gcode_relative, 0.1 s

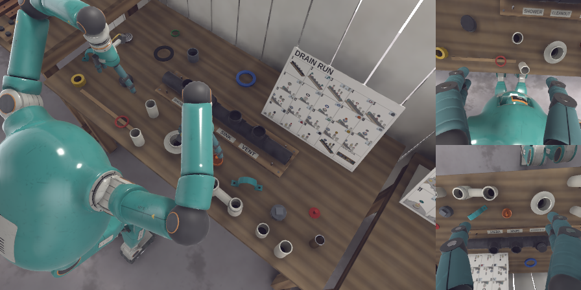R 374 -315 248, 0 0 -100, 0 100 0, 126, tips 0 -75 146, 12 74 147, -12 74 147. L 369 44 279, 0 0 -100, 0 -100 0, 126, tips 0 75 145, 12 -74 147, -12 -74 147. Base. Camera 54 -629 1101, 36 28 -89, 62 -78 1

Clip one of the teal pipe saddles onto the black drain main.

G4 P0
